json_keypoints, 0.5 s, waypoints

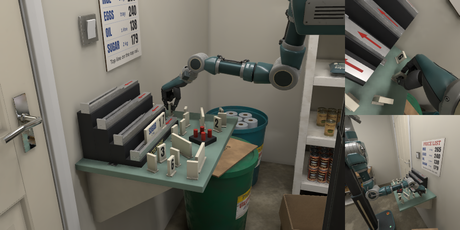R 541 -286 842, 7 0 -100, 100 -4 7, 1, tips 15 34 124, 16 56 126, 6 43 74, -10 40 66, -21 39 60. Base. Camera 128 951 1331, 29 -88 -37, -95 -30 -4
{"arm": {"points": [532.2, -285.4, 961.4, 530.5, -285.5, 841.0, 551.6, -286.4, 842.5], "thumb": [15.2, 33.7, 124.3], "index": [15.9, 56.5, 125.8], "middle": [6.5, 43.3, 73.8], "ring": [-10.0, 40.0, 66.0], "little": [-21.3, 38.9, 59.6]}, "base": [0.0, 0.0, 0.000]}

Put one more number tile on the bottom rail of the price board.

{"arm": {"points": [531.8, -284.0, 977.0, 530.6, -284.1, 856.6, 550.5, -284.9, 858.0], "thumb": [16.1, 45.9, 119.8], "index": [18.3, 43.5, 121.1], "middle": [6.5, 43.3, 70.8], "ring": [-10.0, 40.0, 63.0], "little": [-20.3, 38.9, 56.6]}, "base": [0.1, 0.0, 0.000]}
